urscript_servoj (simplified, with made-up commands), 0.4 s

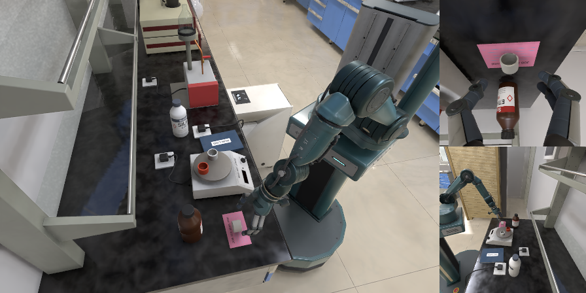R joints -79 89 40 115 -96 8 22, 478 38 75, 40 -21 -89, 46 89 0, 73, tips 0 -44 122, 10 43 123, -10 43 123. Torso joints 614. Camera 760 265 765, -43 -52 -73, -77 63 1
servoj([-1.3759, 1.5556, 0.6920, 2.0092, -1.6818, 0.1311, 0.3786])
rq_move(80)
set_thumb([0.000, -0.044, 0.122])
set_index([0.010, 0.043, 0.123])
set_middle([-0.010, 0.043, 0.123])
set_torso([0.614])

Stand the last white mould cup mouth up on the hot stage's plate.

servoj([-1.4835, 1.6693, 0.8577, 1.8498, -1.7336, 0.1297, 0.4253])
rq_move(148)
set_thumb([0.000, -0.031, 0.122])
set_index([0.010, 0.025, 0.123])
set_middle([-0.010, 0.025, 0.123])
